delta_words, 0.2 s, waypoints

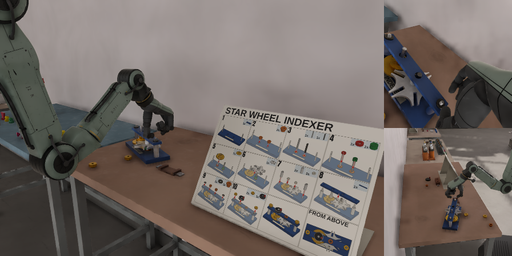R -132 344 1102, 0 100 0, 67 0 75, 21, tips 22 28 129, 22 84 131, 8 52 89, -13 49 79. Base. Camera 442, 0 27 96, 100 1 0

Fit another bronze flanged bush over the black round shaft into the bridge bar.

R right 29 up 5 near 9 cw 5 open 1t500500500i500500500m500500500r500500500 B500500500
